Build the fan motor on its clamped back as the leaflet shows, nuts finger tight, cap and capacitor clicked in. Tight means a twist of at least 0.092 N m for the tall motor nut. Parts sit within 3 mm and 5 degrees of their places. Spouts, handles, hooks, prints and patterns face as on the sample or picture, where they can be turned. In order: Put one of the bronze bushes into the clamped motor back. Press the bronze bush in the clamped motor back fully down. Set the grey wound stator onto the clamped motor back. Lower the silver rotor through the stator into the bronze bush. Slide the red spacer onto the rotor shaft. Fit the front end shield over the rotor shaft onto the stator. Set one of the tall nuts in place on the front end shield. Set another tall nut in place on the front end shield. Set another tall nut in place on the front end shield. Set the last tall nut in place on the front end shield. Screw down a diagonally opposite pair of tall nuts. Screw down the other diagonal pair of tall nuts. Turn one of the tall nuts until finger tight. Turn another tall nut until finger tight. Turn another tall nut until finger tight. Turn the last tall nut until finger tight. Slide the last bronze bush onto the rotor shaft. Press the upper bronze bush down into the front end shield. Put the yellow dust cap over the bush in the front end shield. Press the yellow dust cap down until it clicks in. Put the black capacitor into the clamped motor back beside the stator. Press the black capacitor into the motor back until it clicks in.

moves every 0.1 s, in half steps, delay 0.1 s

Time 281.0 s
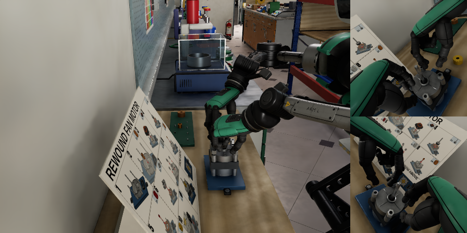C522 R534596452498596473414485452017t515531625i524563626m506563625r490540566l479539559e592561553 L533598430501596528587513452017t515469625i524437625m506437625r490459566l478461559e590541327

R524502495505470524500 L477500507495470476500
R521500493507470521500 L477498509491470477500
R519500492511470521500 L481498510489470479500
R517500492512470519500 L483498510488470481500
R513500490512470517500 L485498512488470483500e472474548
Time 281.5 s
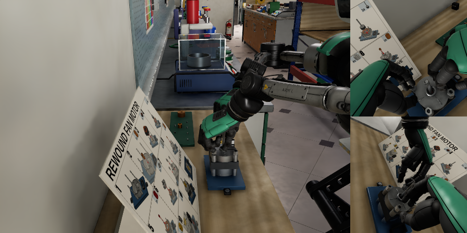C522 R540597450485596477436473428017t515531625i524563626m506563625r490540566l479539559e597562556 L528598432515596523597490478016t515469625i524437625m506439624r490459566l478461559e581536337

R509500491512470513500 L489500511488470485500m500498501e476474547
R505502493511470509500 L495504507487470492500e481476543
R502506498511468505500e489490493 L498506502487470496500
R500508498510468501500 L500508502490468499500
R498510498512468500500 L500510502490468499500
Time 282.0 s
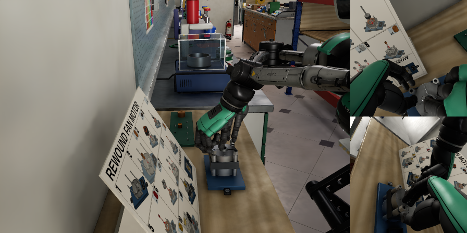C522 R541598449482597483461477411017t515531625i524563626m506563625r490540566l479539559e595560555 L526599434518597517598480508017t515469625i524437625m506437625r490459566l478461559e575530348

R498510500512468500500 L500510502490468499500
R500508500508472499500 L500510502490472499500
R500504500504484499500 L500506502494484501500
hold
hold
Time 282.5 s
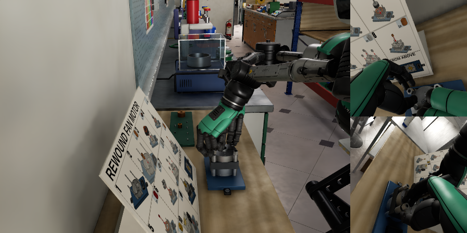C522 R541600449485598486482483403017t515531625i524563626m506563625r490540566l479539559e591561552 L526601434514598514593482531017t515469625i524437625m506437625r490459566l478461559e572527357

hold
hold
R502500500t500505500i500495500m500496500 L500500498t500495500i499504500m500504500
R502498498t500506500i500494500m500495500 L502502498500502500500t500494500i499505500m500505500
Ri500494500 L502502498m500505500
R500498498500502500500t500506500i500493500m500495500 Lt500495500i500505500m500505500
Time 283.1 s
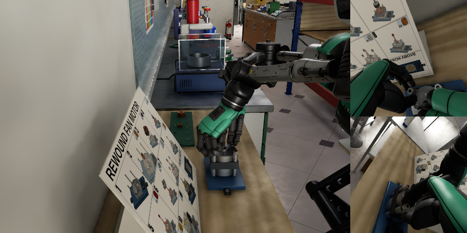C522 R541600449485598486482483403010t515534625i524559626m506560625r490540566l479539559e591561552 L526601434515598514593482531011t515466625i524440625m506440625r490459566l478461559e572527356

R500500500t500501499i500498499m500495500 L500500500500502500500t500499500i501500500m500505500
R500500500500502500500i499499499m500495500 Lt500498499i500501499m500501499
R500500500498508498500t501507498i499495498m500498499 L500500500502508502500t501491497i499503498m500503498r500500499l501500499
R502500502498520496500t502513496i498491498m500497497r500500497l500500498 L502500500502520504500t501487495i499506498m500504497r500500497l501500497e508500483
R502500502495544493500t502515496m500496497 L502498500507544507500t501489496i499504499
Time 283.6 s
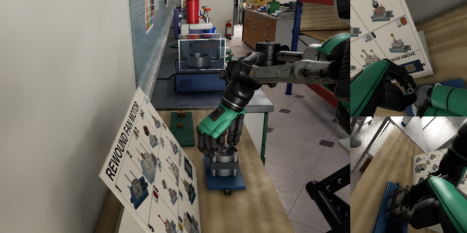C522 R541600448485598486479483404007t514535625i524557626m506556626r490540566l479539559e591560552 L526601434515598514594482527007t515464625i524442625m506443625r490459565l479461559e572528355

R502500500491568491500r500500497l501500497 L502498500511568509500t501491497i499504499m500504498r500500497
R503500496487580490500t501509497i499496498m499495497r500500497l501500497 L500498500514580512500t501494498i499501500r500500497l501500497e524532438
R501500496487586490500t502510497i499495498m499494497r500500497 L500500500514584512500t501493498i500502499
R501498496487588490500t503512496r500500497l500500498 L500500500514588512500i500503499r500500497
R499498496485586490500m500494497r500500497l500500498 L500498500514586514500t500492497r500500497l500500498
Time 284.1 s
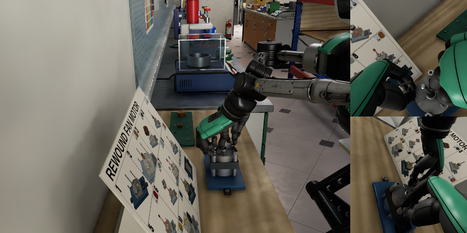C522 R542600448486598487427481434000t514542623i523550625m506555624r490540562l480539555e591561552 L526601433515598514594490468000t516459623i523444625m506444624r490459561l480461555e578534342

R499496496487582490500t503512495i498495498l500500498 L500498498514580514500t500494498i499502500
R499496496489582489500r500501497l500501498 L500498500512580513500r500499497l500499498e496576484
R498496496487586490500 L498498500512586513500t501492497i499503499m500503499l500499499e484598502
R498496498486590488500 L500498498514590514500t501490496i499504498e476602521
R498496498486596486500r499501499l500501499e442490409 L500498498514596514500t501488495i499505497m500505498r499499499l500499499
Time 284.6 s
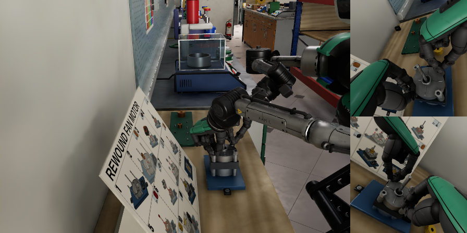C522 R542600448486598485401487507000t512543623i523550624m505555624r490541558l479540553e578565538 L526601433515598514545506411000t516459623i523444625m506445624r490459557l479460552e578553336

R496496499484604486500e448462410 L500500500514604514500i499507497
R494496501489582489500e465454434 L500498502514582512500t500489496i498509497m500507497r499499499
R496496502495540495500r500501499l500501499 L502496502507540505500r500499499l499499500
R497496504 L504496501500512502500
hold
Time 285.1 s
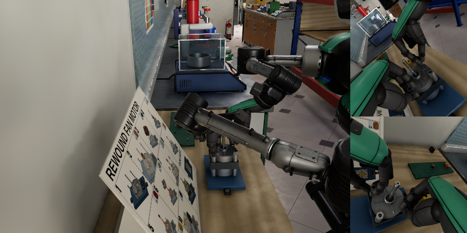C522 R542600447485598485430500571000t512542623i523548624m505555624r490542557l479541552e567559520 L525602433515598516475519405001t516459623i524442625m506444625r490458556l479459551e570564347

Rr500501499
Rt504510496i499499499m501496498r500501501l500500501 L504498501t500494498i499504498m500503498
R497498504t504501499i501505500m501501499r500499502l500500503e502484504 L504498503498498500500t501500500i500499500m500499500
R497498504502490502500t503491501i501512501m501507501r500498506l500499505e505480511 L504498503498490498500t500501500
R497498504504478503500t503489502i502515502m501508502r500498508l501498504 L504500501496478497500t500501500i500498500m500498500
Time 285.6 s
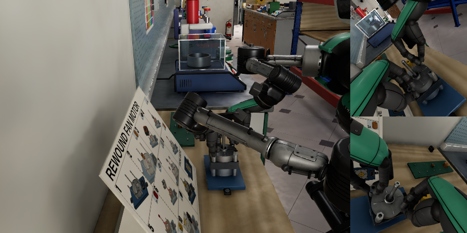C522 R542600447486598485430501571000t512542623i523548624m505555624r490543556l478542551e567558520 L525602433515598516474519405002t516460623i524442625m506444625r490457556l478459551e570564348

R495498507507452507500t502488502i502517503m501508502r500499507l500499503 L504502501491450493500t500501499i500497500m500498500
R493498509513420510500t500494501i501518503m501508502e536482576 L502502500486418488500t500502499i500496500m500496500
R491498509516404514500t500498500i501519504m502508502r500500502l500500502e552482590 L502502502484404486500t500506500i500496500m500494500r500501502l500500502
R489500507516406514500i501520504m502507502e557492587 L502502502486406486500m501495500r500502506l500500503
R497502504514410512500i499505501m501500500e563498581 L500500502488410487500i500499500r500501505l501501503e519444477
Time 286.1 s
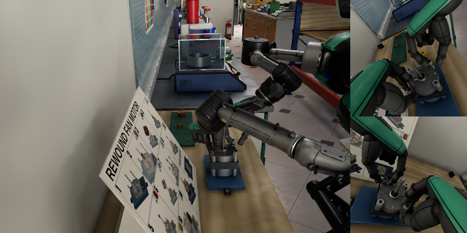C522 R542600448486598485404490525020t515530625i525565625m506565626r490540565l478540557e574554534 L526601433515598514528510404011t516465623i524438625m506438625r490457556l478459551e576559338

R502500502514412512500i499495500m500497500l500500501 L502500500488412487500m501500500r500501503l501502505
R502496502514412512500i499492499m500497499 L502496500488412487500t500501501m500501500r500502504l501501503
R502500502514412512500l500499501 L502500502488414487500l500500503
R498500502512416513500e540492531 L498500502489418489500l500500502
R496500502511418511500 L499500504487420490500r500500502
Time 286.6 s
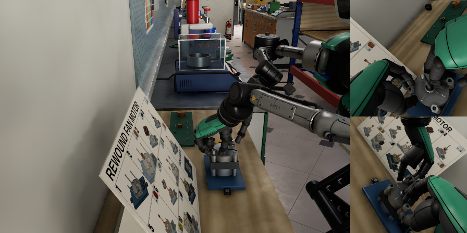C522 R542600448486598487418481446019t515530624i523564625m507564625r490540566l478540559e589554551 L526602433515598515589493455017t515469624i524437625m506436625r490461563l478460557e578547337

R498498502511420511500l501500501 L498500502486422488500e467470557
R502498498511422511500 L500498500488424487500r500499501l501500501
R499496496509428511500 L500498500491430489500r500499501
R499498496505454505500 L500500500493456493500e481486543
R498498498 L500500502496484497500l500501501
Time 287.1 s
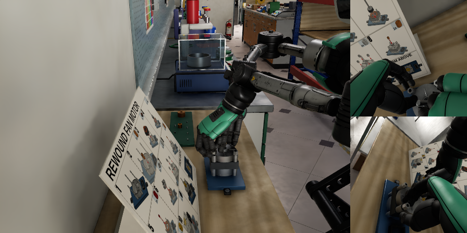C522 R542600449485598487475483405019t515530625i523564625m507563625r490540566l479539560e592552552 L526601434514598515596483524017t515469625i524437625m506436625r490460565l479460559e570541351

hold
hold
L502500500500500500500
L500500500
Rt500505500i500496500m500495500 Lt500494500i500505500m500505500
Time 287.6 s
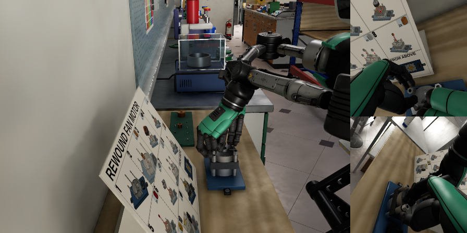C522 R541600448485598486482483403019t515530624i523564625m507564625r490540566l479539560e591552552 L526601434514598514593482531017t515469625i524437625m506436625r490460566l479461560e569540353

hold
Rt500505500i500495500m500495500 L502498500500502500500t500494500i500505500m500506500
Rt500505500i500495500m500495500 Lt500494500i500505500m500506500
R502498500500502500500t500505500i500495500m500499500 Lt500500499i500505500m500501499
Rt500505500i500495500 L500500500i500505500m500500499
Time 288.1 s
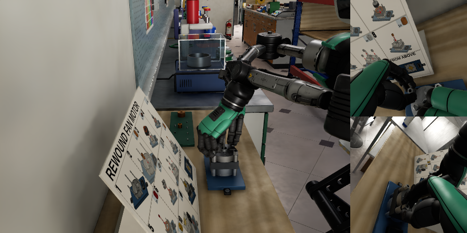C522 R541600448486598486481483403007t515536625i524558626m507557626r490540566l479539560e591552552 L526601434515598514594482530005t515463625i524443626m507442627r490460566l479461560e569540353

R500500500500506500500t500499500i500495500 L500500500502506502500i500506500
R500500500498512498500t500500499i500496500m500499500 L502500500502512502500t500492499i499502499m500505499l500500499
R500500500496528497500t500507498i499497499m499495499l500500499 L502500498504528503500t501486497i498504498m499508498r500500497l501500497
R502500502493552493500t501511497i499496498m499494498r500500497l500500497 L502500500507552507500t501484496i498504497m499509497
R504500499491568491500t500508498i499498498m500496498 L502500498509568511500t501488496i499502498m499508497r500500497e529518444
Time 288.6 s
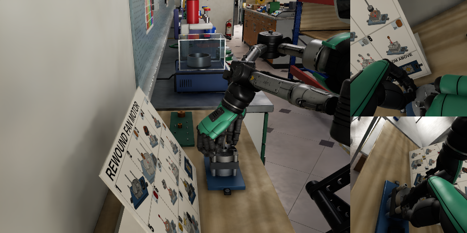C522 R541600449486598486465482408000t515540624i524553626m506556625r490540566l479539559e592552553 L526601434515598514598483514000t516460624i523448625m506443626r490460565l479461558e570541350

R502500498489576489500t501506498i499497498m500498499r500500497 L502500498512576513500t501488495i499503498m500508496r500500497l501500497
R499498496487580490500t501507498i499497499m500497499r500500497l501500498 L502500498514580512500t500488495r500500497
R499496496485584490500t502509497i499496499m500496498r500500497l501500498 L500498498513584510500t501487494i499505498m500508496
R498496496487586490500t502511496m500495498l500500498 L498498496514584512500r500500497l500500498e521526471
R498496496487586490500t502512495i499495498m500495497r500500497l500500498 L498498498514584512500t500488496l500500498
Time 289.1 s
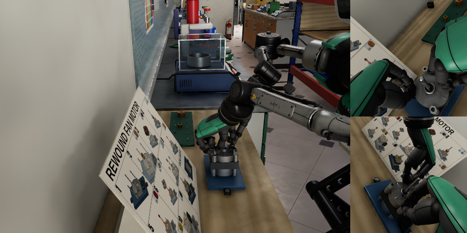C522 R542600448486598486412481456000t514543623i523552625m506554625r490540561l480539556e590553551 L526602433515598513582495444000t517456623i523449624m506445625r490460560l480461555e578548337

R498496496487588490500l500500498 L496498499514586512500t499489496r500499497e498548498
R498496496486590488500t503513495i499494498m500495497r500501497l500501498 L496498501514588512500e486576514
R496496497486592486500l500501498 L496498501516592514500
R496496499484598486500e446480408 L496496502516600514500r500499499l499499499
R498496498486602486500r500501499l500501498e456448409 L497496504516602514500
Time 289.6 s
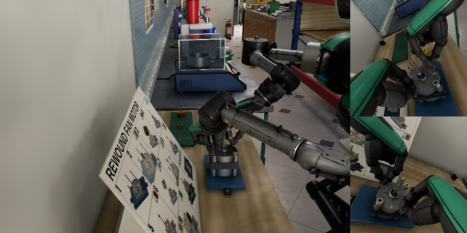C522 R542601448486598484408493538000t511545622i523549624m507553624r490541557l479540553e574554533 L526602432514598514515512402000t519453622i523451623m506449623r490459557l480461553e576562338

R498496500491570491500e476454439 L499494506513570510500
R498496502498528496500 L501492506506528503500r499499499l500499499
Ri499499499r499501499l499501500
R497494504i499499499m499496498
hold
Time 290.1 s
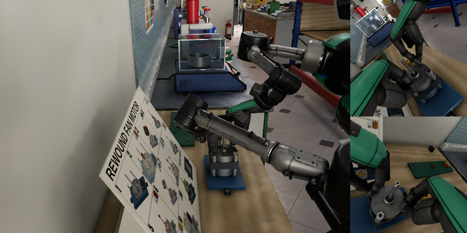C522 R542601447485598485430500571000t511546622i523547623m506551624r490543556l479542551e568547520 L526602432515598515475519405000t519452622i523450623m506451622r489457556l479460551e570566347

Rt505509497i499499500m500498499r500500501 Lt498495498i500501500m501500500l500499500
Rt505500499i501505501m500503500l501498502e504482499 Lt497503500i500496501m501495501r500500503l500500503
R497496508502494500500t505489502i502513503m501509501r501498506l501498506e507474505 L503492510498494498500t496513502i501489502m501489502r501502508l499499505
R497496508504482503500t505485502i502517503m501512501r501496508l501498507e510474515 L505492509498482496500t496517503i501487502m500487503r501501506l500501506
R497494508507458505500t502485502i502519503m501513502r500497507l500499506e519480536 L503492508493458495500t497516502i501486502m500485503r500501506l500501505
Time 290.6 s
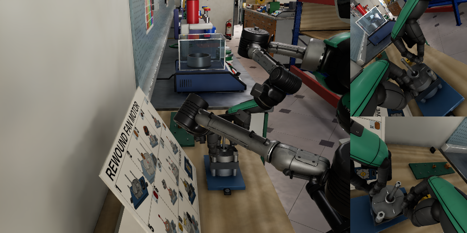C522 R542601447485598485428500570000t513543623i522547622m505552623r490542557l479540553e568544520 L525602432515598515476518405000t517456622i523449623m506449622r489458559l479459554e571566347

R493494511513426510500t500492500i502520503m501514502r500500505e534482564 L503492512489424489500t499508501i501486503m500484504r500501504
R495494509516404514500t500498500i500512501m501513502e547502585 L503492512486404486500i500493501m501485503l500501502e538470447
R502500504516402514500i499501500m500503500e554514588 L504496503488402485500i500499500m500496501e531468458
R504504501516406512500i499496500m500497500 L506502499488406485500i500502500m500503500
R500500500516408512500 L502498498488410487500m500505499
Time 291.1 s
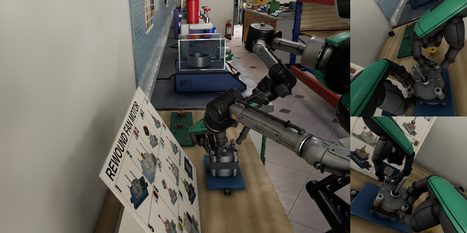C522 R542600448485598485401486502022t515530624i524568625m506567625r490540566l479539559e578543537 L526602433514598514550505413022t515470624i524434626m506432626r490460566l479461559e577560336

R500500502516408512500i500497500e560506563 L500498502488410487500i500502500
R501500504513412510500 L499498504488414487500
R501498504511418511500 L499498504488420487500e474468536
R498500502511424511500 L498498502488424487500
R498498502509428509500 L500500500489428489500
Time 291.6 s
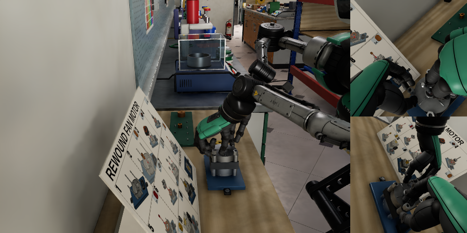C522 R542600448486598487432481430018t515530624i524564625m506564625r490540566l479539559e591544551 L526601434515598515596490474018t515470624i524436626m506436625r490460566l479461559e576551338

R498498500509432509500 L500500500489432489500
R498498496509434509500 L498500500489434489500
R498498496507444507500e485526494 L500498500491446491500e476482549
R500498498502470504500 L500500502496470497500
hold
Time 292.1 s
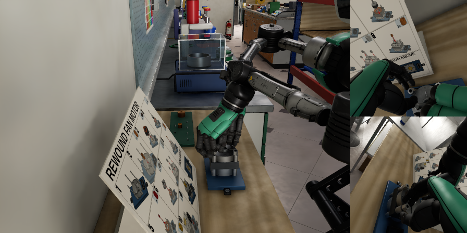C522 R541600448485598486481483403018t515530624i524564625m506563625r490540566l479539559e591545551 L526601434514598514594482530018t515470624i524436626m506436625r490460566l479461559e569547351

hold
hold
hold
Rt500501500i500498500m500498500 Lt500499500i500503500m500501500
Rt500504500i500495500m500495500 L500498500500502498500t500495500i500506500m500504500
R500498500 Li500506500m500504500
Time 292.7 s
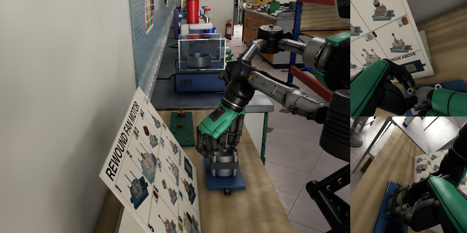C522 R541600448485598486482483403018t515530624i524563625m506563625r490540566l479539559e591546551 L526602434514598514593482531018t515470624i524437626m506436625r490460566l479461559e568546352

R500498500500502500500t500504500i500495500m500495500 L500500500500502500500t500495500i500506500m500505500
Rt500504500i500495500m500499500 L500500500t500495500i500506500m500505500
R500500500500502500500t500504500i500495500 L502500500500502502500t500500499m500505500
R500500500500508498500t500504500i500499499m500501499 L502498500502508502500t500499500i500503499m500501500
R500500502498518496500t500502499i499497499m500497499 L502500500502518502500t501493498i499505498m500502499
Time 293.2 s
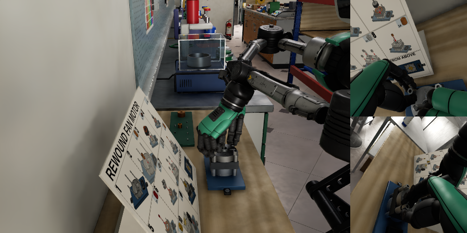C522 R541600448485598486481483403008t515535624i524558626m506559626r490540566l479539559e591546551 L526601434515598514594482530008t515466625i524444626m506442626r490460566l479461559e568546352

R500500502495538495500t500507497i499495498m500494498r500500498l500500499 L502500500505538505500t501486496i498507497m500505497r500500497l500500498
R502500500491556493500t501513495i498491497m499491497r500500497l500500497 L502500498509554509500t502483494i497509496m499507496l501500497
R502500498489564493500t501513495i498490496e506506503 L502500498509562509500m499508496r500500497
R502500500489568491500r500500497 L502500498509568509500t501485495i498508497r500500497l501499497
R500498500489576489500t502513495i498492497m500494497r500500497l501501498 L502498498511576511500t500486495i498509497m500508496r500500497e532520452
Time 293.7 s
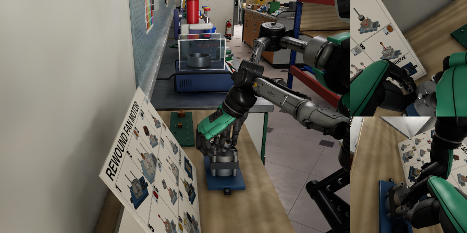C522 R542600448486598486446481418002t514539623i524556625m506557625r490540563l479539557e593545552 L526602434514598514599487492004t516463624i524445625m506443625r490460563l479461557e573549343

R500496498487582490500t503512496l501501498e466504472 L501498496514582512500l500500498
R500496498485586490500r500500497l501501498 L502498498514584512500t499487495r500500497l500500498
R500496498485588490500l500500498e445492445 L500498498514586512500
R500496498486588488500r500501497l500500498 L500498500514588512500t498489496i497512495m500507497r500499497l500499498
R500496498486590488500e437488419 L500498502516590514500e488560518
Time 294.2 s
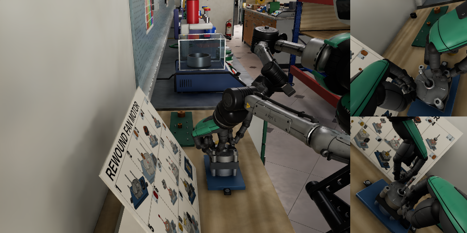C522 R542600448486598485406482472002t514539623i524556625m506556624r490540560l479540554e584546545 L526602433514598514573499431002t517461623i524444626m505444624r490460559l479460554e578556335

R498496498486594488500l500501498 L500498500516594514500e477572537
R498496498484600486500m500495498r499501498 L500498498514600514500t498488496i498510496m501504498r500499499l500499499
R500498500484598486500e461486414 L500498500514600514500t501487495i498509497
R500496500491564491500 L500498502511566511500
R500496500498526496500 Lm500506497r499499499
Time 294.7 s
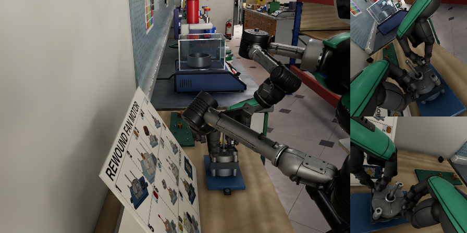C522 R542601448485598484422498563002t514538624i524555625m506555624r490542556l479541552e569545523 L525602433515598515485517403001t515461623i525445626m506444624r490459557l478459552e572569346

Rt503515495m500496499r500502499l500501499 L504496501500504502500
hold
Rt502509497i499496499m500498500r500501500 Lt500491497i498507497m500505498
Rt501503499i500499500m500499500r500499500l500499501e502488500 Lt500497499i499502499m500501499
R502498500500496500500t500499500i500501500m500500499e504480503 L504498501498496500500t500501500i500499500m500499500
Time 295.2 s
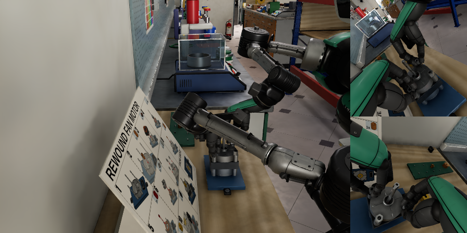C522 R541600448485598485430500572002t514538624i524555625m506555624r490543556l478542551e568544520 L525602433515598515474519405001t516461623i524445626m506444624r490458556l478458551e570569349

R502498500502484502500t500499500m500501500r500499500e509474509 L504498501498484498500t500501500i500498500m500498500
R502498500504468503500t500499500i500502500m500502500 L504498499496468497500t500501500i500498500m500498500
R502500502509438509500t500498500i500502500m500503500e526486545 L504500498489438491500t500501500i500497500m500497500
R502500502514410512500t500495500i500506500m500506500r500499502l501500501 L502500500486410486500t500505500i500493500m500495500r500501502l500501501
R502498502516402514500t501495500i499506500m500508501r500497503l501498503 L502500500486398486500t500506500i500492499m500494500r501503503l500502504
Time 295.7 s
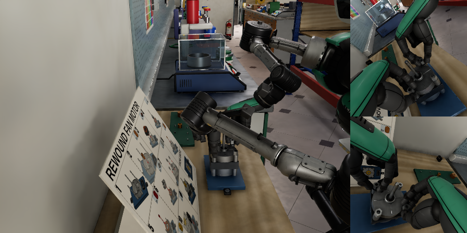C522 R542600448485598485414495551007t514535624i525557625m506557624r490542556l478541551e572539525 L526602433515598515499515401007t516464624i525442626m506441625r490458556l478458551e573568343

R500500502516404512500m501507501r500499506l501498506 L502500502486402488500i499494499r500501506l500501503
R500500502516406512500m500502501r500499504 L502498502486406488500t500502501i499498500m500499501r500501504l501502503
R499500504514406512500r500500503l500500503 L500498502486406486500i499501500r500500503l501501504
R501500504514410512500r500500502l500500502e556508557 L500498502488408487500m500501500r500500502l501501504
R499500504511418511500r500500502 L498498502489416489500r500500502l500499503
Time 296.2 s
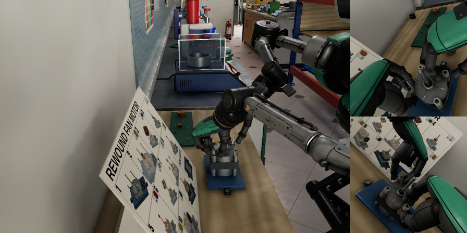C522 R542600448486598487405483473018t515530624i524563625m506564625r490540562l479539557e587542546 L526602433515598514572499431019t515470624i524435625m506436625r490460562l478461555e578560336

R500500502511424509500r500500502l501500502e529488519 L498500502489424489500r500500502l500500502e480490521
R498500500509430509500r500500502 L498500500489430489500r500500502
R496498501507436509500r500500502 L500500502489434489500r500500502
R500500498509438507500m501502500e494512499 L500502502491438489500e468484548
R498498496509442507500e486534498 L498500500491442491500
